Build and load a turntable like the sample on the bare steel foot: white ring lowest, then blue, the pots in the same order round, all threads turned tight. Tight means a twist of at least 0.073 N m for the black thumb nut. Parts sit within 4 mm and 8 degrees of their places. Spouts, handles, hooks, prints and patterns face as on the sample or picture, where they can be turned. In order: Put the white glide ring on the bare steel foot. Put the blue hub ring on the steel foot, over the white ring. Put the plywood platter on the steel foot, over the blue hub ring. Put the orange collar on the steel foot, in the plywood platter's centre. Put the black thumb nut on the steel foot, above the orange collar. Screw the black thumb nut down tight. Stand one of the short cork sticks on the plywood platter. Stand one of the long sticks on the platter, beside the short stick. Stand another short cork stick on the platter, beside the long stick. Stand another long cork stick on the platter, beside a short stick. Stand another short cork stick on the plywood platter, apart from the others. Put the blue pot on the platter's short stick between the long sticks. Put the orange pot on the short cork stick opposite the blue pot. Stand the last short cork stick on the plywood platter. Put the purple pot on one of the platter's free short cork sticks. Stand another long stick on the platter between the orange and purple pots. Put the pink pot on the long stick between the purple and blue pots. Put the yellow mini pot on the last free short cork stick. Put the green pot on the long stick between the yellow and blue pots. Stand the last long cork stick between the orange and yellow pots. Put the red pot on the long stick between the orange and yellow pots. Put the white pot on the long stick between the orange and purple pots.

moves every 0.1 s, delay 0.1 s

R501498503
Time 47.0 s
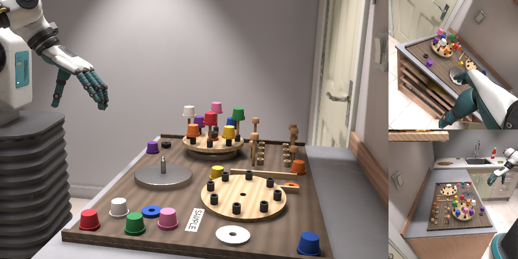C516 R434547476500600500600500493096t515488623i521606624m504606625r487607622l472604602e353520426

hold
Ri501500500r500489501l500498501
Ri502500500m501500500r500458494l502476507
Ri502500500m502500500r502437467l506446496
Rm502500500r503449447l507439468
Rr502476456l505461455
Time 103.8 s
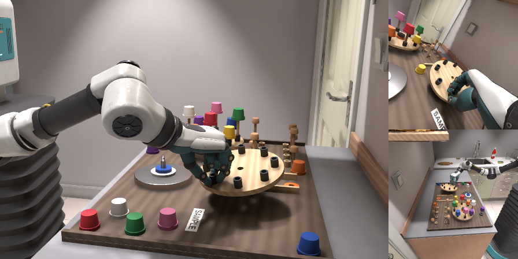C516 R509569417525594522585467541005t514538624i525557626m506559625r490543556l478542551e403553420

R475486519498500503500
R469486523498500503500
R467487525497500504500
R465489526497500504500
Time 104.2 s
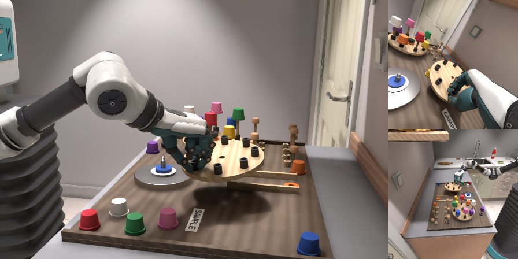C516 R497564425521596519587473542005t514538624i525557626m506559625r490543556l478542551e393556416

R465491527497499504500
R465494527497499505500
R466496526497500505500
R468499525497500504500
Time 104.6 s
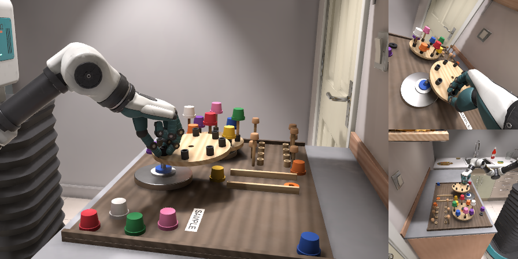C516 R482562436515598514588481543005t514538624i525557626m506559625r490543556l478542551e384559414

R471500522497499504500
R479500516
R487500511499500502500
R494500506
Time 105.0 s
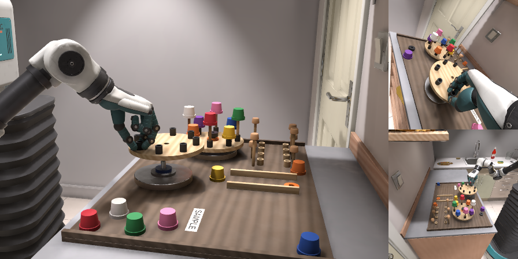C516 R471562444510599510589486544005t514538624i525557626m506559625r490543556l478542551e379561415

hold
hold
hold
hold
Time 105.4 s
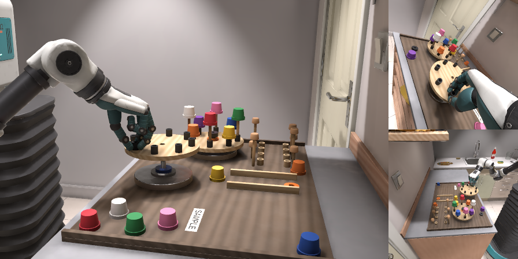C516 R470563445509599510589487544005t514538624i525557626m506559625r490543556l478542551e379562416

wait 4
R500498502
hold
hold
hold
R501502502
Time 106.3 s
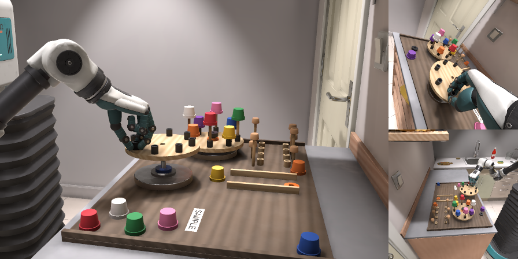C516 R470563445509599510589487544005t514538624i525557626m506559625r490543556l478542551e380562416

R501506502
R500507502
R500506502500499500500
R500506501
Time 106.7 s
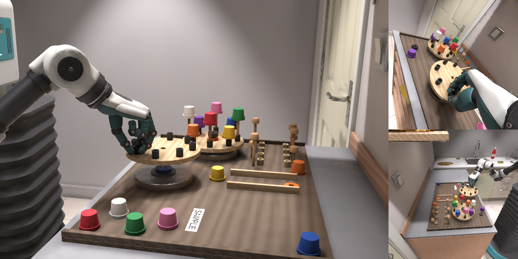C516 R470566445509599510589488544005t514538624i525557626m506559625r490543556l478542551e379564418

R500506501
R500506501
R500505501
R500505502
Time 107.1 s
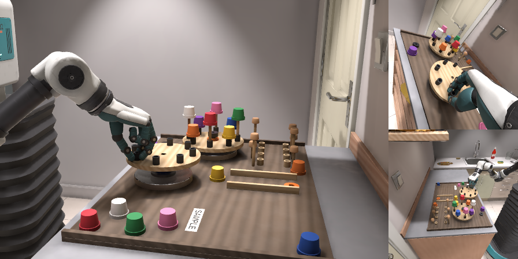C516 R470569445509599510589488545005t514538624i525557626m506559625r490543556l478542551e378565419

R499504502
R499504502
R500505501
R500506501
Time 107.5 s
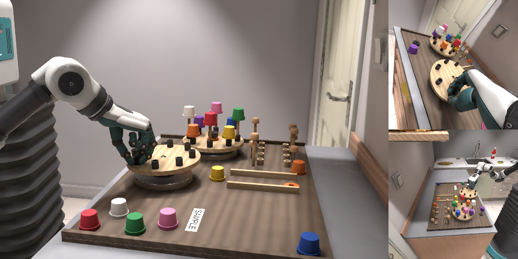C516 R470572445509599510589487545005t515538624i525556625m506558624r490543556l478542551e376566420

R500506501
R500505502t503522490i497491496
R500504502t502518493i498493497m500492497
Rt501507498i500498499m500498499
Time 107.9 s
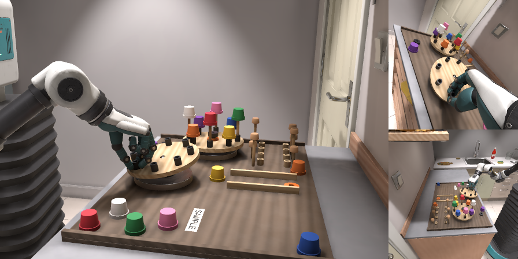C516 R470574445510599510589487545006t515536624i524556625m506558624r490543556l478542551e375567421

Rt501500500i501502501m500501501
Rt500498500i500504501m500504501
R501499501t500496499i500506500m500506500
Rt500487499i500516500m500516500r500498504l501498503
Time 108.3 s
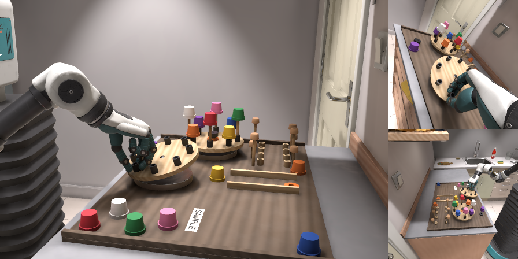C516 R470574445509599510589487545012t515533625i524558625m506561625r490543556l478542551e375567421

Rt500487499i501517500r500499503l500499503
Rt500492500i499510500m500506500r500498507l501498505
Rt500498500i499501500r500500504l500499503
hold
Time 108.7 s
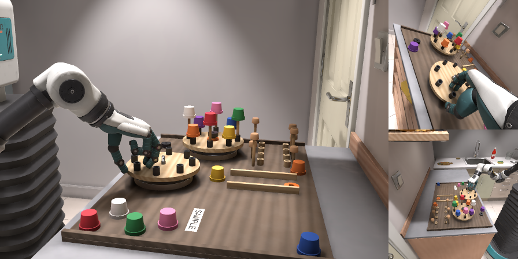C516 R471574445509599510589487545036t515522624i524573625m506572625r490541562l478540556e376567421

R501495500m501499501r500500502l500500502
R505491498500501500500m501500501r500499504l501500504
R512486493499502500500t500503500r500499503l501500503
R521481488499504501500t501511498i500496499m500496498r500499500l501500500
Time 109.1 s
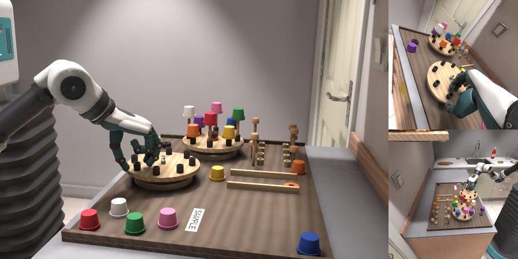C516 R473571443509599510589488543034t515523624i524571625m507571625r490540566l479539559e379566421

R527481484499505502500t500504500i500498500m500497499r501500500l501500500
R531484482498506502500t501511498i499494499m499493498r500500498l500500498
R527488485498505501500t500500501i500500501m500500501r500500501l500500501
R519492490498504501500t501508498i500496499m500496499r500500498l500500499
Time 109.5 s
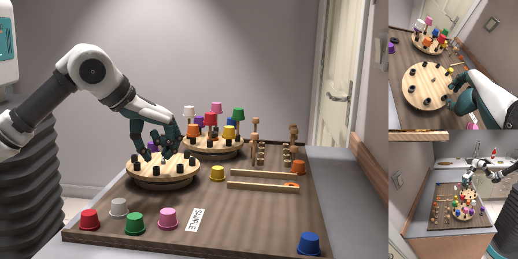C516 R485565436507599507593491536019t516532623i523566625m506566624r490540564l479539558e394563425

R509496494t499492502i501503501m500503502r500500502l500500501
Rm500502501l500500501
Ri500503501m500503501
R499498501t500497500
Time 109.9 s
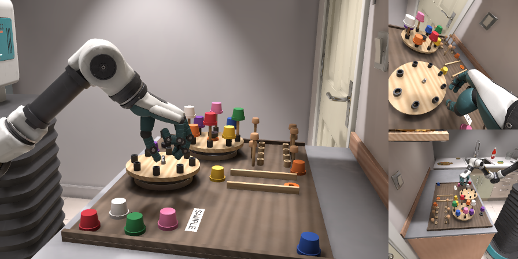C516 R488564434506600506593492535028t515525625i524569625m506568625r490540566l478539559e397562427

hold
B503503500
B510510500
B520519500
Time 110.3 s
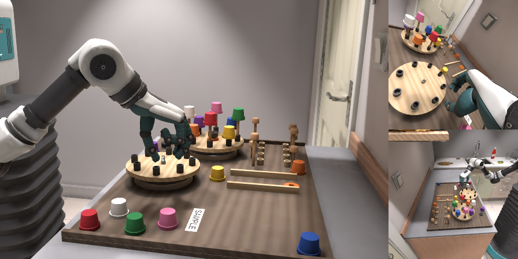C516 R489564435507600506593491535029t515525624i524569625m506569625r490540566l478539560e399562429

B530528500
B537534499
B540538499
B541539500
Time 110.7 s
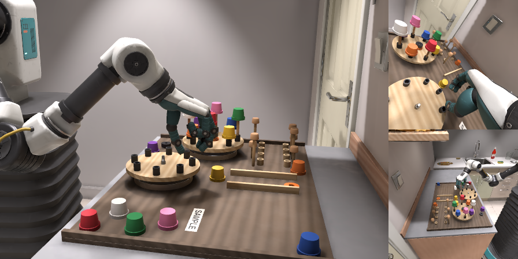C516 R506564450507600506593492535029t515525624i524569625m506569625r490540566l478539560e415563443

B539538500
B535533500
B529527500
B520518500
